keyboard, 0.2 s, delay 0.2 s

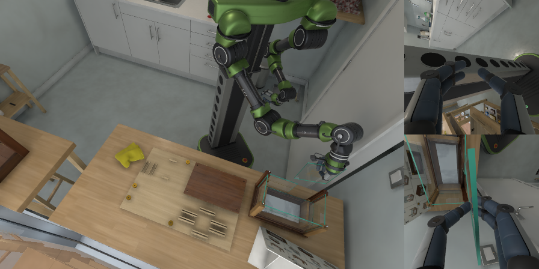R 563 809 367, 16 98 14, 19 -17 97, 0, tips 0 -8 144, 12 7 146, -12 7 146. L 515 1089 1067, -48 51 72, 46 84 -29, 22, tips 0 20 145, 12 -18 146, -12 -19 147. Base. Camera 2038, 5 83 55, 100 -6 0

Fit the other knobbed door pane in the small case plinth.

R> d8 f55 w12 k1 e2 j3
